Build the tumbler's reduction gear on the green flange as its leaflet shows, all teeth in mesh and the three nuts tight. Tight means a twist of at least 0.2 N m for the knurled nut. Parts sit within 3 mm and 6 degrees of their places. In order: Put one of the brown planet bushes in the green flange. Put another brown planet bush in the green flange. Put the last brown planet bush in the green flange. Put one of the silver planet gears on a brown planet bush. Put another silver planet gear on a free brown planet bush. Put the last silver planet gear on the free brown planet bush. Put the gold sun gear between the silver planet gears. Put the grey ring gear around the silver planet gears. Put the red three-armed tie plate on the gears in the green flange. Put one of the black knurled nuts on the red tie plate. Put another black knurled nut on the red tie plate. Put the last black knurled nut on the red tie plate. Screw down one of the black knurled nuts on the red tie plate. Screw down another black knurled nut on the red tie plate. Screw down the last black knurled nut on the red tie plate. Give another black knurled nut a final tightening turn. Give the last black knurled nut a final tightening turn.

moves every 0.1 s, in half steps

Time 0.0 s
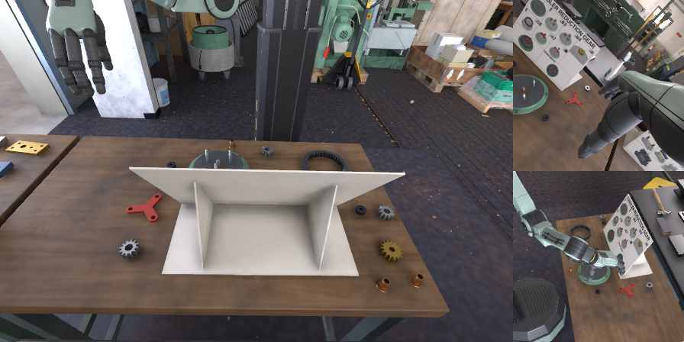C542 R414555390500600500526500403115t519487648i527625649m505626650r484626645e473523455

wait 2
Ri501500500m501500500r500488501
Ri502500500m502500500r500451492
Ri503500500m502500500r502429465
Rm502500500r503439437
Rr503470444
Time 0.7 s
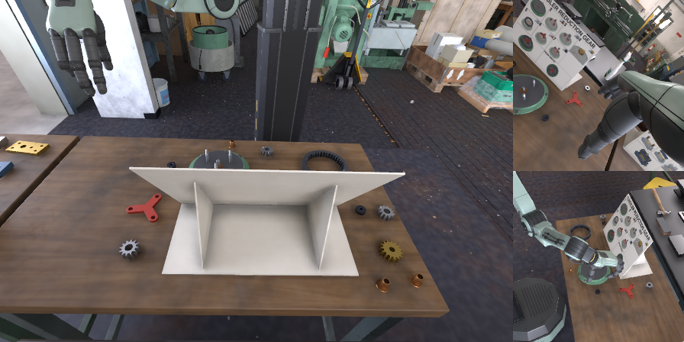C542 R414555390500600500526500403115t519487648i530625649m507626650r485554612e473523455

hold
Rr500500491
hold
B501500496
Rr500500499 B503500486
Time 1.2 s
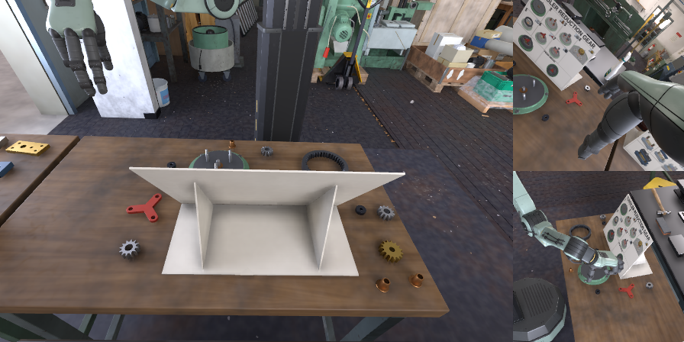C542 R413555390500600500526500403115t519487647i530625649m508626650r487548580e473523455

B507500473
R497500501 B510500461
B512499452
R499500502 B513499446
B514499444
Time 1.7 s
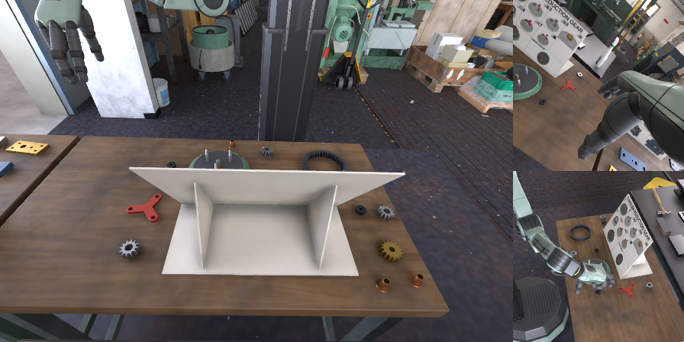C542 R396555407500600500510500401115t519487647i530625649m508626650r486548580e466523462

B514499445
R500500500 B513499450
B511500458
B508500469
R503498499 B504500480
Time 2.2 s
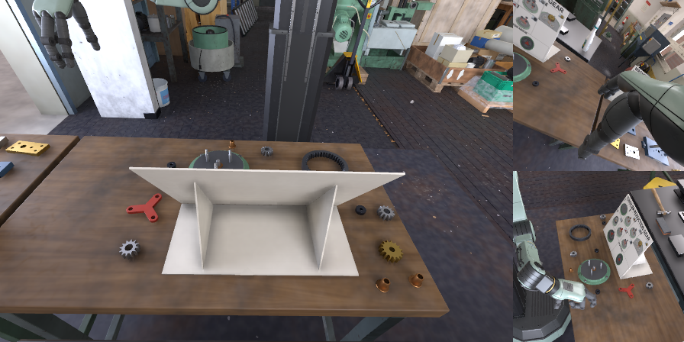C542 R381555427500600500493500400115t519487647i530625649m508626650r486548580e459523470

R503498499
R503500499
hold
hold
hold
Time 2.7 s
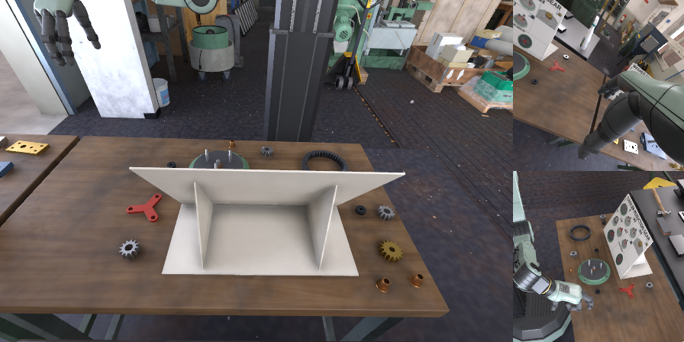C542 R380555429500600500491500400115t519487647i530625649m508626650r486548580e459523470

hold
hold
R522504499t500502501i500495501m500498500
R545510497t500506501i500492501m500494500
R565516495t500509501i500489500m500491500
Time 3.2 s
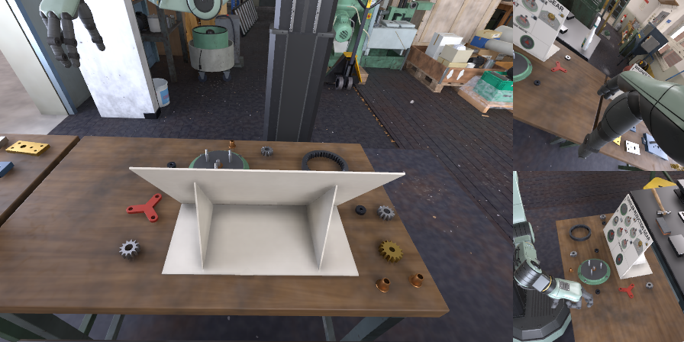C542 R385556429500600500491500400114t520488648i530620650m508624650r486548580e463528470

R581520493500498500500t500511501i500490500m500489500
R592524494t500509501i500490500m500489500
R596526493t500506500i500490500m500489500
R598526494t500504499i500489500m500489500
R601526493t500502498i500489500m500489500
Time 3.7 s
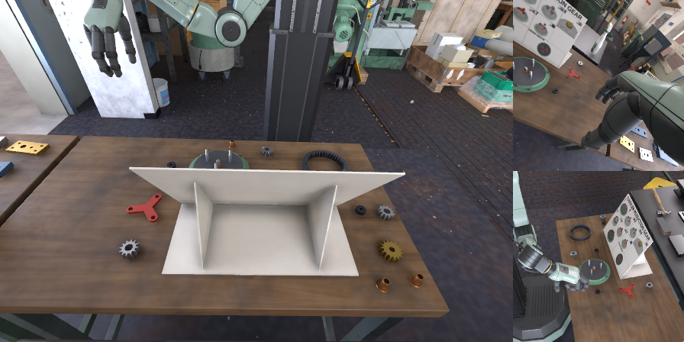C542 R410562427499600500492500400084t520502649i530603650m508606650r486548580e482547471

R601526493501498498500t500506499i501489500m500489500
R601526493t500508500i501489500m500489500
R600528495500498496500t500510500i500489500m500489500
R598528494t500511500i500489500m500489500
R598526494501498498500t500511500i500489500m500489500
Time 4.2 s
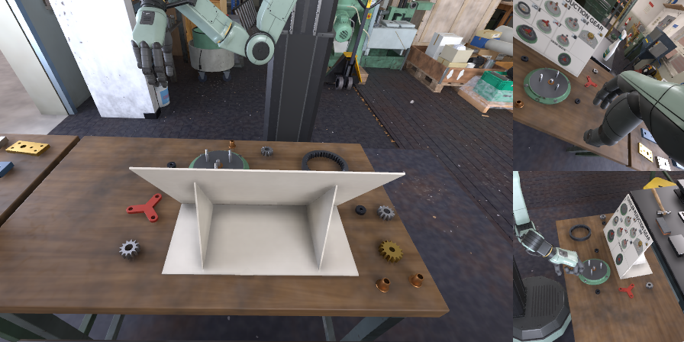C542 R438569426499600500493500400055t520513649i531586650m508589650r486548580e504560472

R599526492t500511500i500494500m500490500
R601526493499498497500t500511500i500496500m500495500
R599526492499498497500t500511500m500496500
R596526493t500503500m500499500
R592524494t500506499i499496499m500495499r500500499
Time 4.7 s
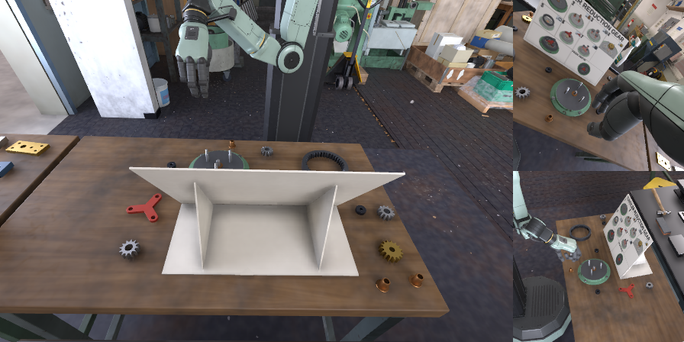C542 R465576424499600500494500400032t520528649i531579650m508579650r486548580e530566477

R580520495t500501500i499500500m500499500r500500501
R569518497t500505500i500501500r500500501
R552514496500498500500t500506499i500498499m500499499r500500499
R538510499t501514497i500494498m500494498r500500496
R518506499t500501500i500501500m500501500r500500499
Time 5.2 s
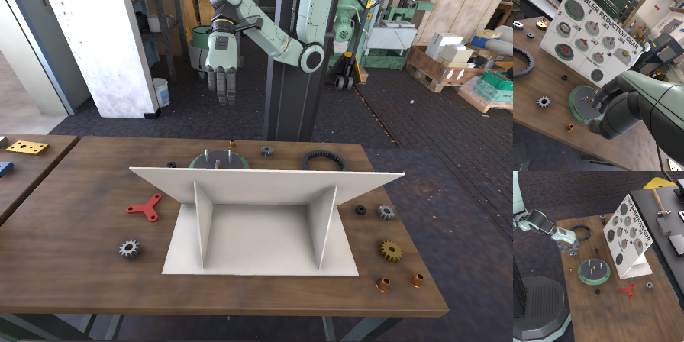C542 R483581423499600500495500400020t520536648i530575649m508576649r486548578e547567483

R504502500r500500501
Rt499494502
hold
hold
R500508500e498508499
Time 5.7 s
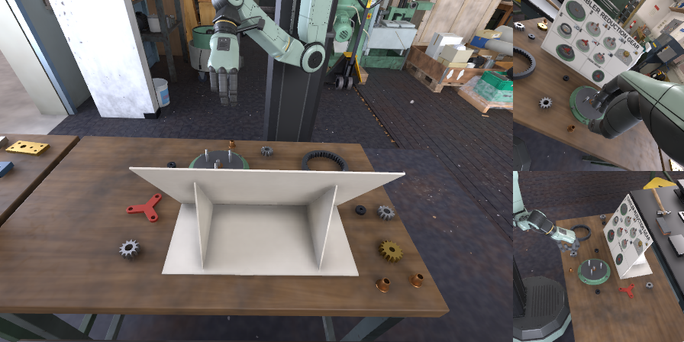C542 R483581423500600500495500400026t520533649i530579650m508578650r486548579e547567483

R500522500e498522499
R500536500e500536500
R500546500e504542502
R500552500e506542502
R500548500e504540502
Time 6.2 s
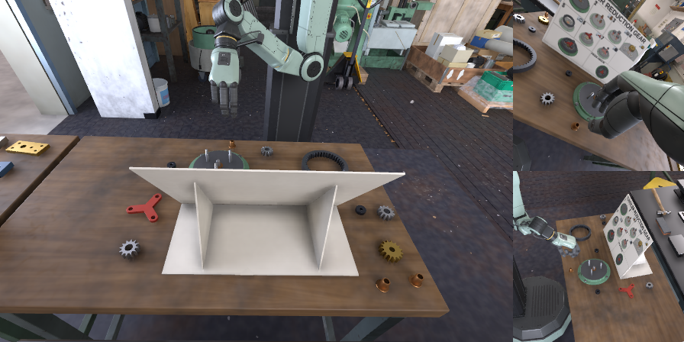C542 R483592423500600500495500400026t520533649i530579650m508578650r486548579e548576483

R500542500e500540500
R500538500e498540499
R500538500e498540499
R500538500e500540500
R502540501e500540500
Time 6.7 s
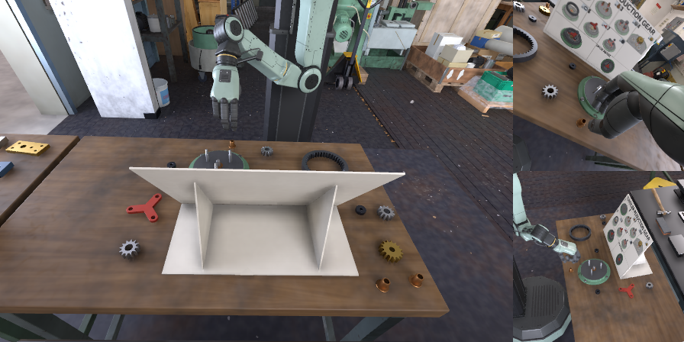C542 R483603423500600500495500400026t520533649i530579650m508578650r486548579e548588483

R502536501e498542499
R500524500e491538496
hold
hold
hold
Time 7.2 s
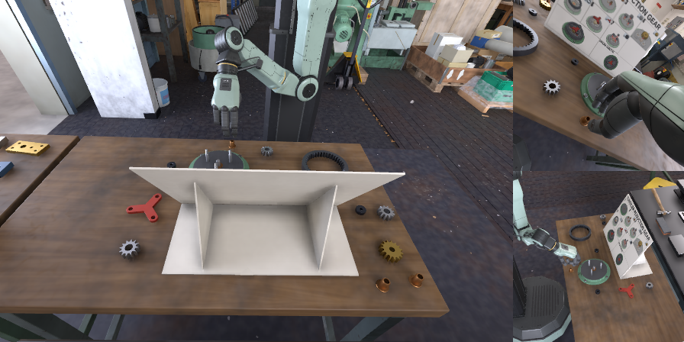C542 R483608423499600500495500400026t520533649i530579650m508578650r486548579e547595483

hold
hold
R499516497
R498532495
R499538497498500499500
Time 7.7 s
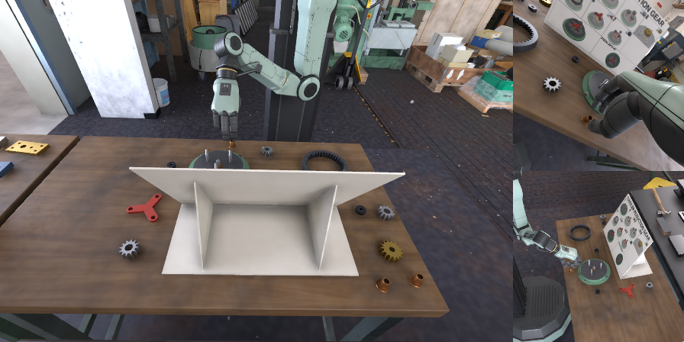C542 R483613422500600500495500400026t520533649i530579650m508578650r486548579e549595483

R500538500
R500532500500500500500
R500522500
R500512500
R500504500
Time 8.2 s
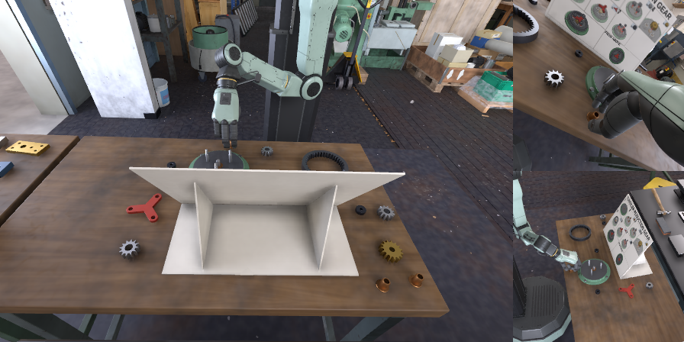C542 R483619422500600500495500400026t520533649i530579650m508578650r486548579e552594485

hold
hold
R500502500t500503500i500499500m500499500
R497502501t500506500i500496500m500496500
Rt500506500
R500500500t500506500i500496500m500496500
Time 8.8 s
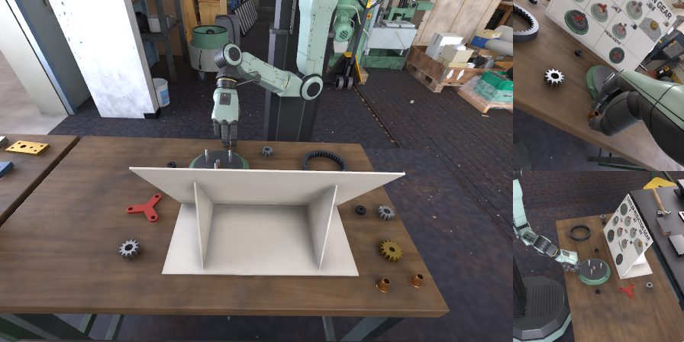C542 R482620422500600500495500400017t520539649i530575650m508575650r486548579e552594485

Rt500505500i500496500m500496500
Rt500505500i500496500m500496500
Rt500505500i500496500m500496500
Rt500500499i501500500m500496500
Ri500501500m500496500
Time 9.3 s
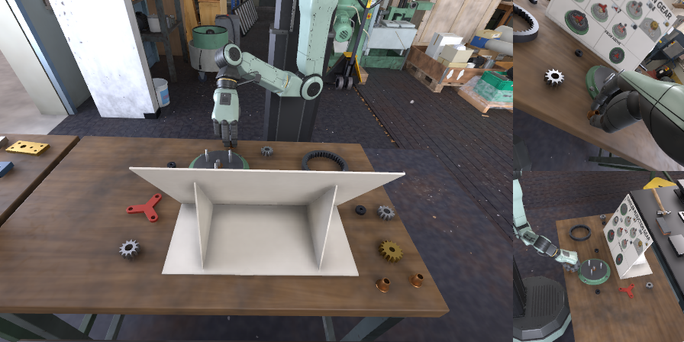C542 R483620422500600500495500400009t520543649i531572650m508569650r486548579e552594485

R500498500m500495500
R500482500t500505499i499497499m500500499
R501460498t500509499i499495499m500499499r500500497
R502442494r500500496
R501434487t501506498i500497499m500499499
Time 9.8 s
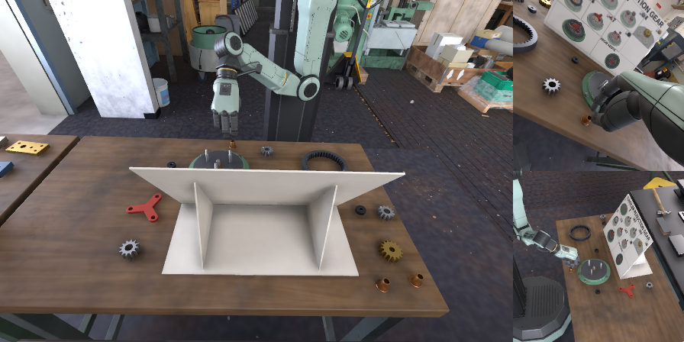C542 R483610421500600500495500400000t520550647i530569649m508567649r486548576e548595483

R501436468t500497501i501501501m500501501r500500503
R500462470t500499501i501498501m500497501
hold
R500500500t500502501i500495500m500496500
Ri500494500m500497500
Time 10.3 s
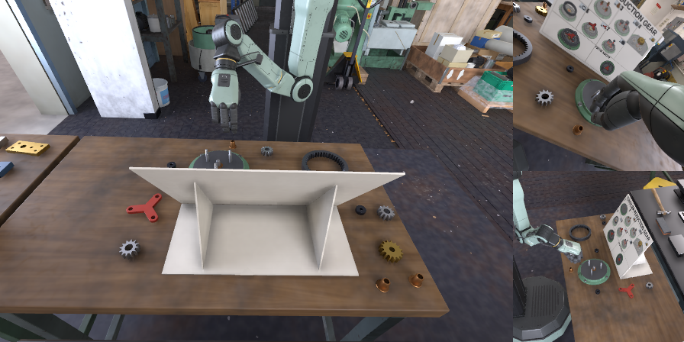C542 R483603417500600500495500400000t520549649i531566650m508564650r486548580e541595480

R500502504t500499500i500497500m500501500
R501508513t500494500i500504500m500506500
R501514522t500488500i500511500m500512500
R501524522t500486500i500514501m500514500
R500532515t500489500i500511500
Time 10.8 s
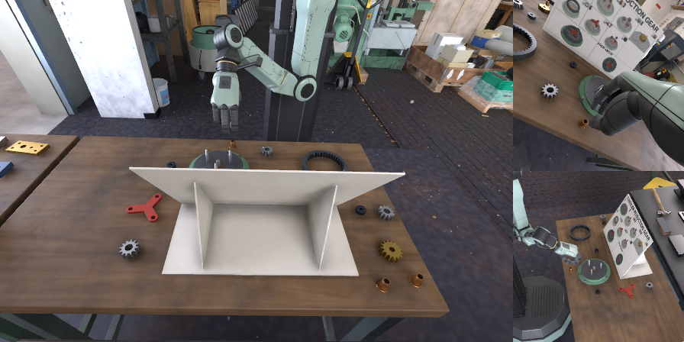C542 R483607421500600500495500400019t520537649i531575651m508576650r486548580e545595482

R499532506
R501524503
hold
R500502500
R500500500
hold
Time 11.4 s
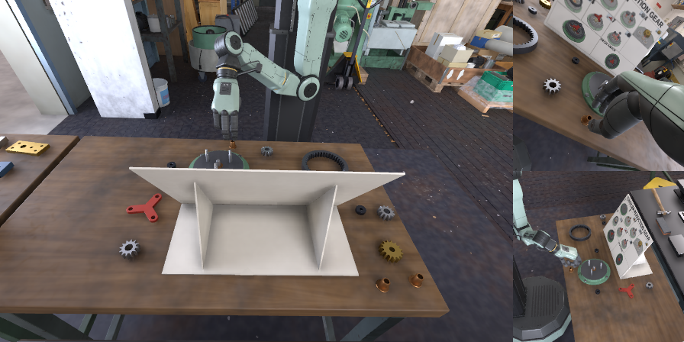C542 R483611422500600500495500400026t520534649i531579650m508579650r486548580e548595483

R500506500
R500522500
R500534500
R500534500
R498526499
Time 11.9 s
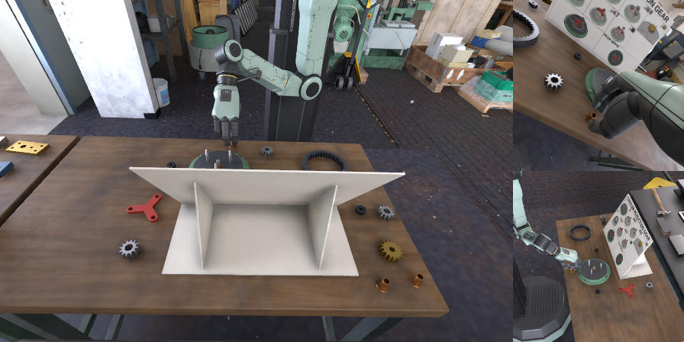C542 R483617422500600500495500400026t520534649i531579650m508579650r486548580e551595485

R500514500
hold
hold
R500500500t500501500i500499500
R501502498t500505500i500495500m500496500
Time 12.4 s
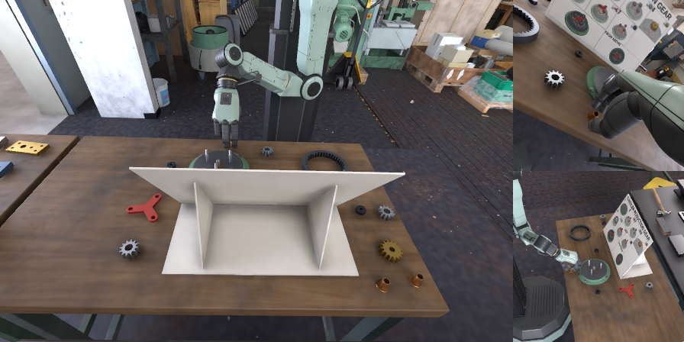C542 R483619422500600500495500400025t520534649i531578650m508579650r486548580e552594485

Ri500494500m500495500
R502502501t500505500i500494500
Rt499504500i500494500m500495500
Rt499504500i500494500m500495500
Rt500504500i500494500m500495500
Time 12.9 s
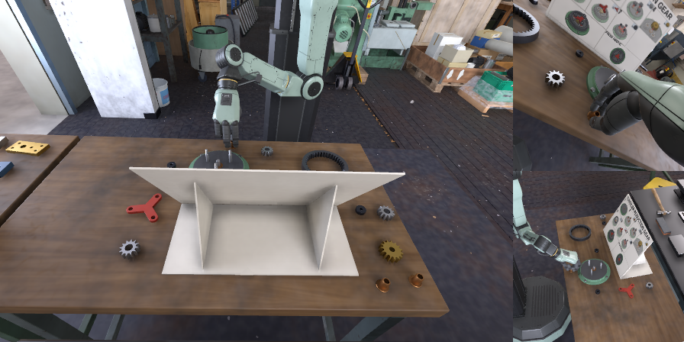C542 R483620422500600500495500400010t519541649i531569650m508571650r486548580e552594485

Rt500505500i500494500m500495500
Rt500500499i499499499m500495500
Rt500502500i499498499m500499500
Rt501507498i499495498m500499498r500500499
Rt501513497i499493498m500498498r500500496
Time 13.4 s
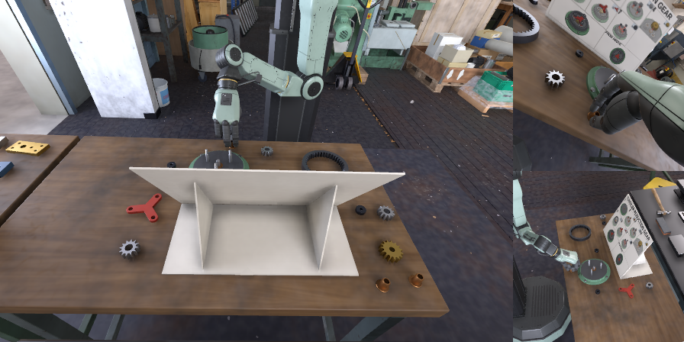C542 R483620422500600500495500400007t519542649i531567650m508568650r486548579e552594485

Rt501512497m500497498
Rt501510497r500500496
R500496500m500496498r500500497
R500480500r500500497
R500462500r500501497
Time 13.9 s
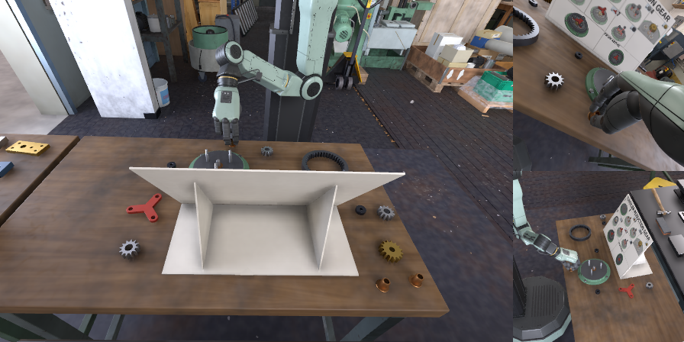C542 R483617422500600500495500400005t519543649i532567650m508568649r486549573e552594485

R500446496r500501497
R501434487
R499432467t502510497i498493498m500495498r500501497
R499440445t502512497r500501497
R502462429t502510497
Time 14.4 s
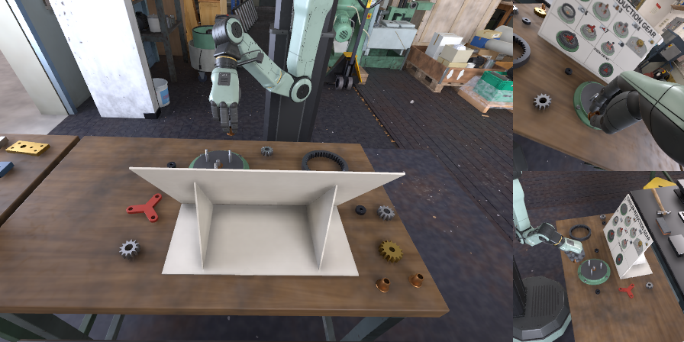C542 R483600413500600500495500400005t519543649i531566651m508568649r486550569e540595479

R503484423500500500500t501509498i498494498m500496499r500501498
R502498429t501509497m500496498r500501499
R502504440t501511496i498493497m500495498
R499508456t502513496i498492497
R499512471
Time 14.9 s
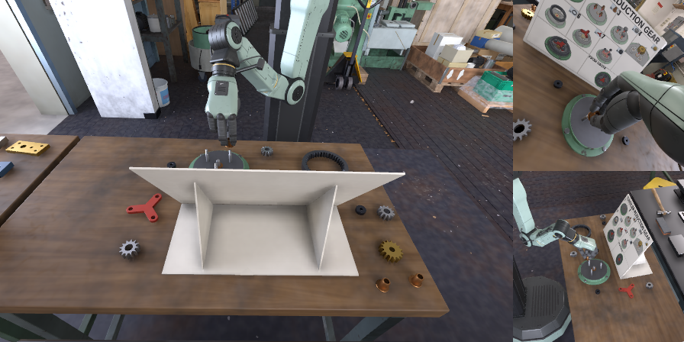C542 R484600396500600501495501400005t519543649i531566650m508568650r486551568e532594472

R499508487
R500502496t501511497
Rt501509497i499493498
Ri499494498m499496498
R502502501
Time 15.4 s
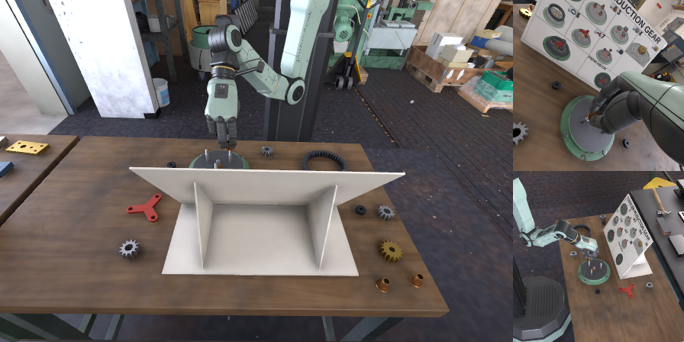C542 R484601395500600500495500400005t519543648i532566651m508568649r486551568e532594472

R502504501
R504508502
R504510502
R502512501
R500518500
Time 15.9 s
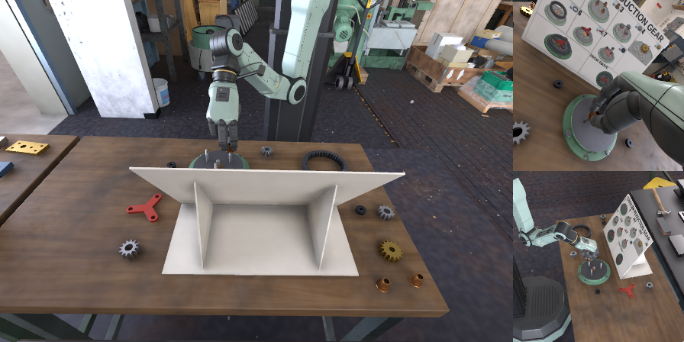C542 R484604395500600500495500400005t519543648i532566650m507568649r486551568e534594473

R500524500
R500524500
R500524500
R500524500
R500524500
